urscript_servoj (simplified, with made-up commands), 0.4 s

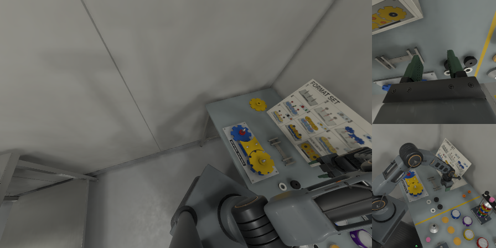R joints 35 44 92 0 44 9, 473 -284 946, 0 1 -100, -69 -73 0, 55. Torso joints 588. Base. Camera -3 203 1600, 43 29 -86, 55 -84 0
servoj([0.6040, 0.7663, 1.6128, 0.0066, 0.7653, 0.1488])
rq_move(106)
set_torso([0.588])
set_base([0.000, 0.000, 0.0000])

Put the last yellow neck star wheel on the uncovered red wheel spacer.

servoj([0.5987, 0.7657, 1.6146, 0.0056, 0.7639, 0.1548])
set_base([0.000, 0.000, 0.1732])
